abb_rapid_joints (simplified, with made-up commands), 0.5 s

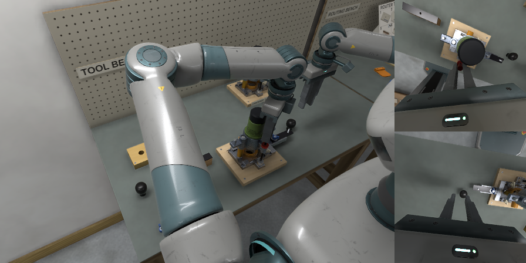R joints 98 71 -90 117 -84 95 -134, 497 -418 147, 0 0 -100, 0 100 0, 31. L joints 106 -5 -93 103 105 -82 -44, 418 -160 171, 0 0 -100, 49 -87 0, 16. Torso joints 684. Base. Camera 38 309 761, 61 -34 -71, -49 -87 0
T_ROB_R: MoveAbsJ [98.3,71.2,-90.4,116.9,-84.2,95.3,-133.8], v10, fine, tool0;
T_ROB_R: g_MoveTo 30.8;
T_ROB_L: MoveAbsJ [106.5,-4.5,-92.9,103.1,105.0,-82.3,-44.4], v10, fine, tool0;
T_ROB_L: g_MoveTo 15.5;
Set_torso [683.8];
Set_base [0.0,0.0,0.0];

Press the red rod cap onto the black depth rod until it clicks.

T_ROB_R: MoveAbsJ [98.2,71.1,-90.5,116.4,-84.2,95.3,-134.2], v10, fine, tool0;
T_ROB_L: MoveAbsJ [105.4,-4.8,-94.7,103.2,103.7,-80.9,-44.4], v20, fine, tool0;
T_ROB_L: g_MoveTo 0.5;
Set_torso [682.9];
Set_base [0.0,-0.1,0.0];
